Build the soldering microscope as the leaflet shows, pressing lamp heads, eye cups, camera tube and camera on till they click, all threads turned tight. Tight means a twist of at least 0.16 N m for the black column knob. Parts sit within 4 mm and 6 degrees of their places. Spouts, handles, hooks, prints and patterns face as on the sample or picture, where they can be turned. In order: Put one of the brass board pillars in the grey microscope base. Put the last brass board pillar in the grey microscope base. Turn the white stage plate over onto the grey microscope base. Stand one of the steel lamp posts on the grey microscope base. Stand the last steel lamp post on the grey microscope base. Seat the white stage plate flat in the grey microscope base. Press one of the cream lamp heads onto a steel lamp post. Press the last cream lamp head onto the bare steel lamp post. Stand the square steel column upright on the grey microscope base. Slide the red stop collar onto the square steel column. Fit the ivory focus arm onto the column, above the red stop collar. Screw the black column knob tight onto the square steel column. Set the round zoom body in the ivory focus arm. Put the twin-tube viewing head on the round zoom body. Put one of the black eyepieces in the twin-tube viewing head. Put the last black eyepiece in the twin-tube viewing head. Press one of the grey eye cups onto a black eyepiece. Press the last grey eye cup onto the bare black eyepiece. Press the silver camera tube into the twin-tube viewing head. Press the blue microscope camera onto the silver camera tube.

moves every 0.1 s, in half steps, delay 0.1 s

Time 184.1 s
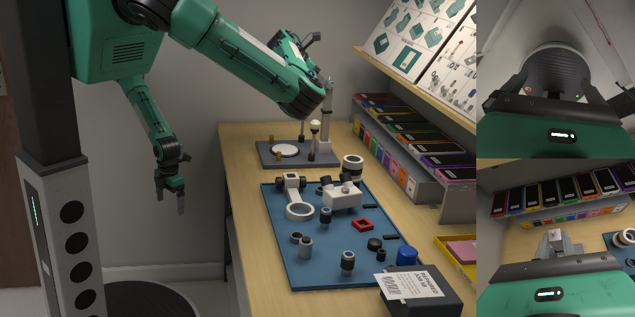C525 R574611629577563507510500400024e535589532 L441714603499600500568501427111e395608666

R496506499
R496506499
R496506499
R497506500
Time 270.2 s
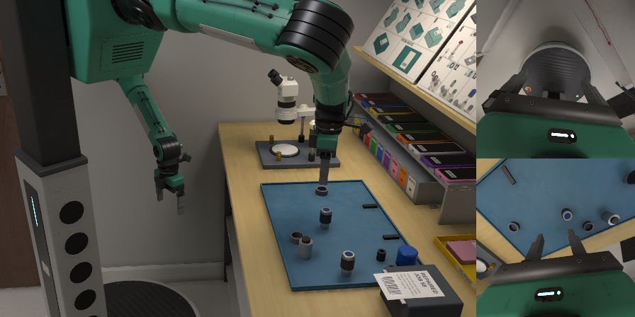C525 R554642518500600499478499402050e528537446 L441714603499600500568501427111e395608665

R505560460
R498544487
R497522500
hold
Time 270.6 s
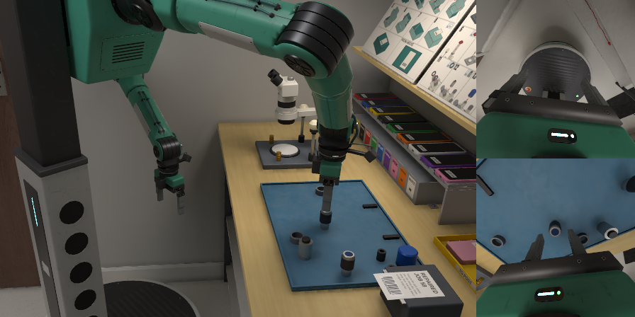C525 R555654511500600500476500403050e527538446 L441714603499600500568501427111e395607665

hold
hold
hold
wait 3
R499510501
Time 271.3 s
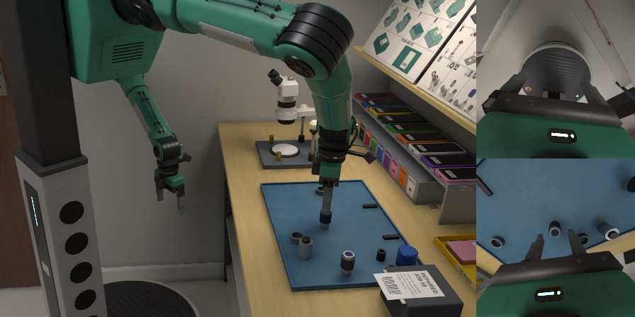C525 R555654511500600500476500403050e527538446 L441714603499600500568501427111e395608665

R499522501
R499532501
R499534501
R497532500
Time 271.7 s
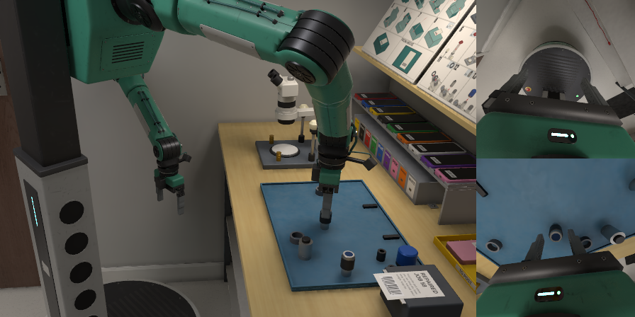C525 R555660511500600500476500403050e528541448 L441714603499600500568501427111e395608665

R497524500
R497510500
hold
hold
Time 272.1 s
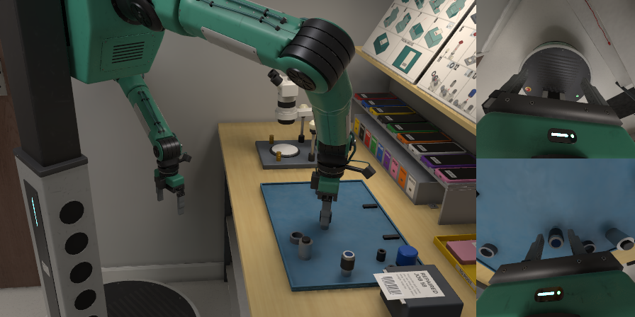C525 R555665511500600500476500403050e529545449 L441714603499600500568501427111e395608665

R497498500500500500460
R497498500500500500460
R497498500500500500460
R497498500500500500490
R497498500500500500490
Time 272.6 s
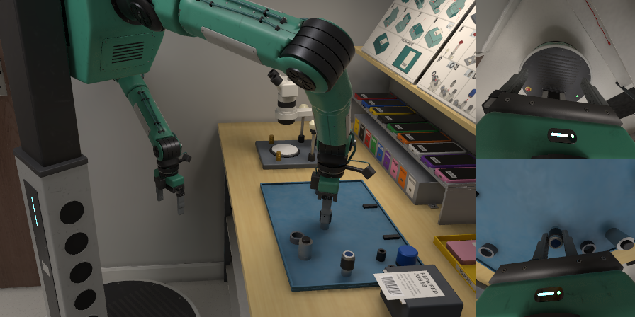C525 R555665511500600500476500403028e529545449 L441714603499600500568501427111e395608665

R497498500500500500490
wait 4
R497476500
R496454504
R488438524501500496500
R479430546500500492500
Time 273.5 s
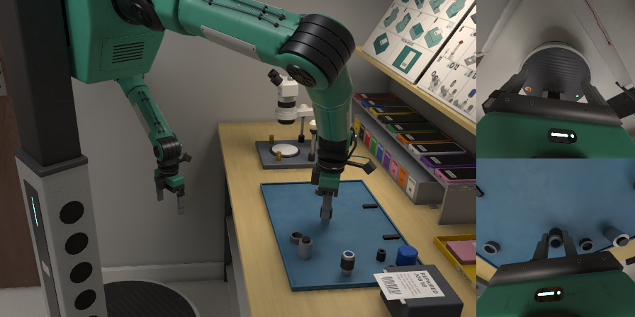C525 R555660512500600500476500403028e529542448 L441714603499600500568501427111e395608665

R471426572500500486500
R466428589501500482500
R460430594502500480500
R457430597504500479500e524530536
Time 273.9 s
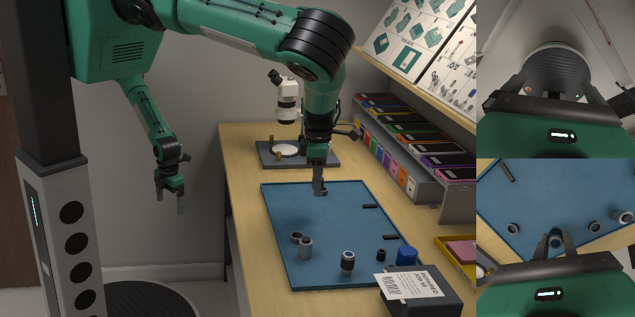C525 R550645526509600500476502403028e529541448 L441714603499600500568501427111e395608665

R457434597502500477500e531540546
R459434599501500479500e536554561
R459434599502500480500e537558577
R459434599501500479500
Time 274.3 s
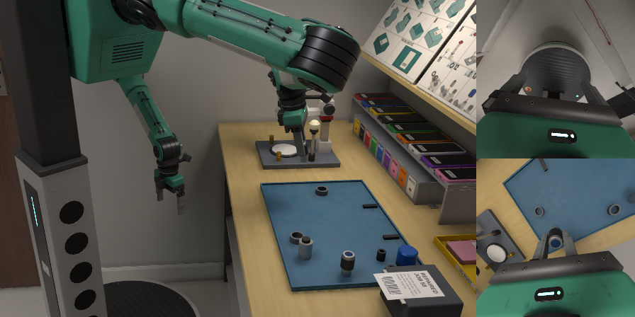C525 R541631547525597501477507403028e535550458 L441714603499600500568501427111e395608665

R457436597501500479500
R456436599501500479500
R457436600502500477500e532552638
R457434600504500479500e527536646
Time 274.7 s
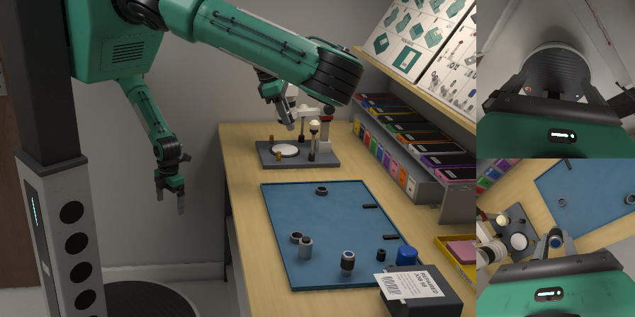C525 R532617568540592502478512403028e543563480 L441714603499600500568501427111e395608665

R456434602502500480500e530496660
R456436602501500479500e531454670
R457438603501500479500e522422675
R457440603502500480500e507396670
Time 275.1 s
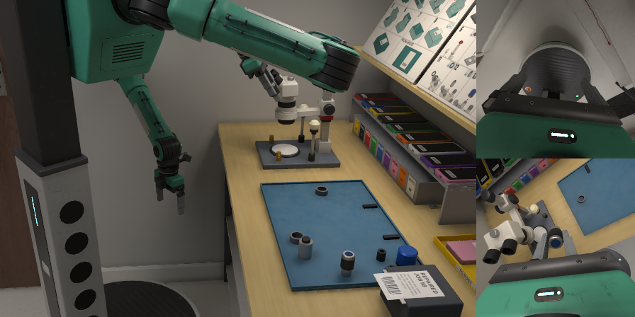C525 R524603591554584504480517403028e550563515 L441714603499600500568501427111e395608665

R457442603502498480500e492384660
R460446603502498480500e471398646
R467458598502500483500e459422624
R476474593502500486500e455426606
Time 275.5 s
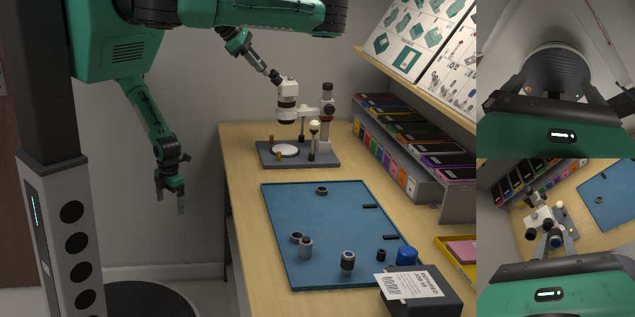C525 R515591613567574505484521404028e548541550 L441714603499600500568501427111e395608665

R495502569501500490500e465436572
R514524543e480464536 Le501498501
R526532519501498499500e496496507
R527530504e505512491 Le499506504
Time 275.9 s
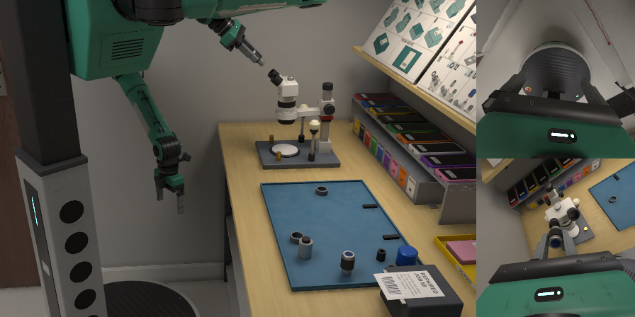C525 R514590630573568505485523404028e541527567 L441714603500600500568500427111e396607665

R518516498
hold
hold
hold
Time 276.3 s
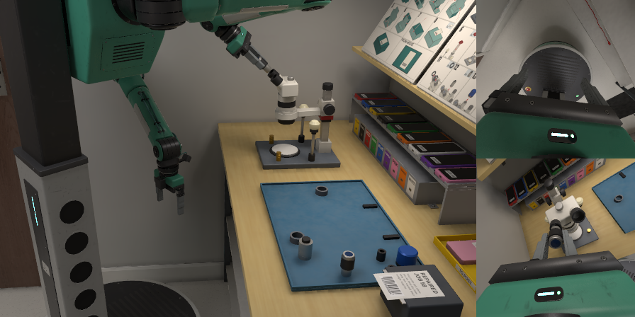C525 R518595630573568506486523404028e541529566 L441714603499600500568501427111e395608665

hold
hold
R498498496
R500500494
hold
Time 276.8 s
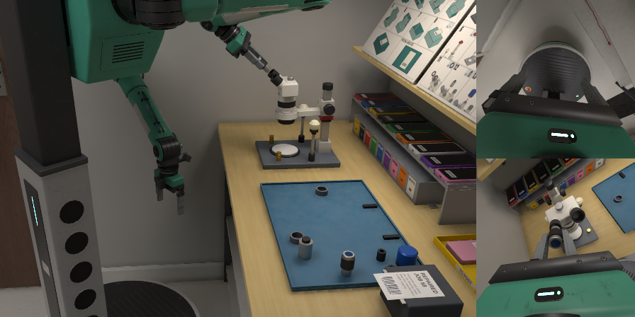C525 R518595630573568506486523404028e541529565 L441714603499600500568501427111e395608665

hold
hold
R499500499501500499500
R500502500
R503506500500500497500
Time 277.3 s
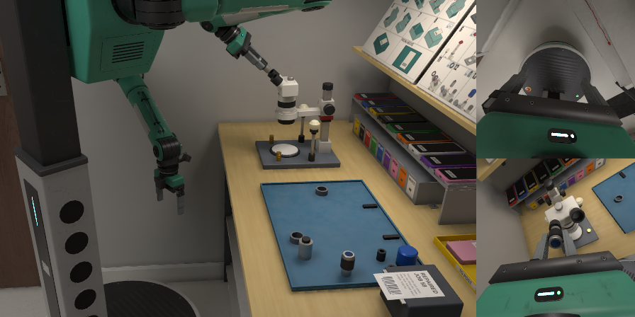C525 R518595630573568506486523404028e542529565 L441714603499600500568501427111e395608665

R506506500
R508506500
R508504500
R507506498
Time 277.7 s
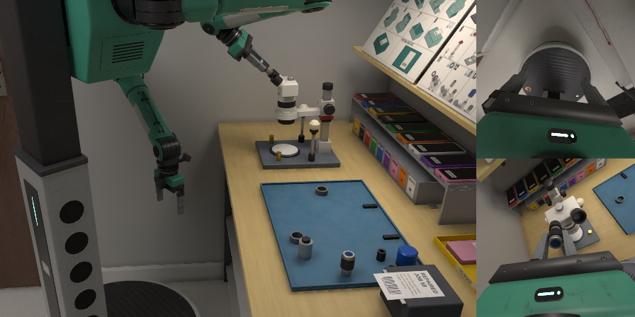C525 R520597630574567506486523404028e542530565 L441714603499600500568501427111e395608665

R507506498
R507506498
R506506500
R506506500
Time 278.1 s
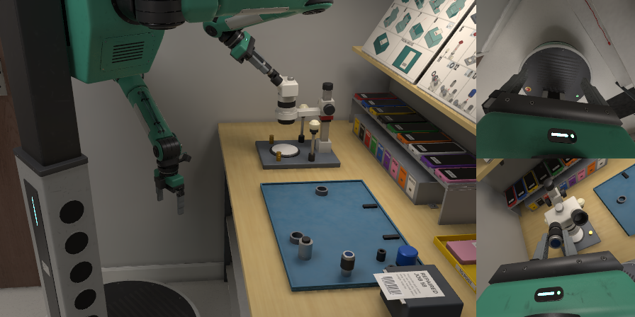C525 R522599631574567506486523404028e542531564 L441714603499600500568501427111e395608665

R507506498
R507506498
R507506498
R507506498
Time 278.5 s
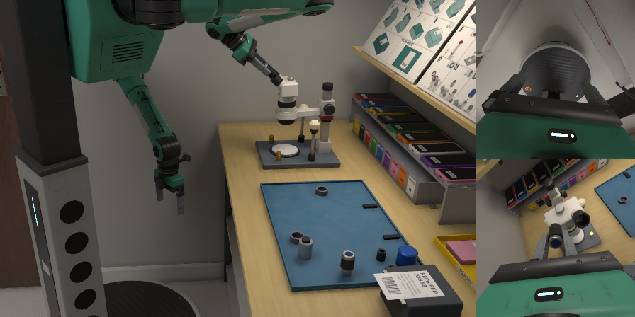C525 R523600631574567506486524404028e543532564 L441714603499600500568501427111e395608665

R508508497
R510510498
R501500499
hold
